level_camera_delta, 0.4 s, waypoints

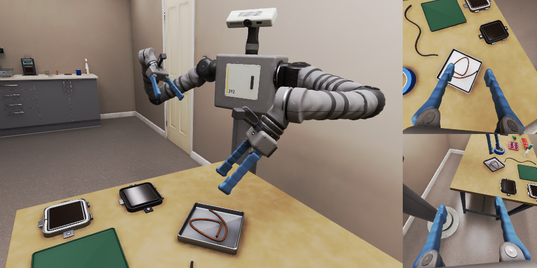R -137 181 1092, 49 65 -58, -66 -17 -74, 124. L 70 309 570, -60 80 -1, 0 1 100, 80. Camera 445, 1 31 95, 100 -3 0

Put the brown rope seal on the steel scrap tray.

R500500500 L502498499501499500501
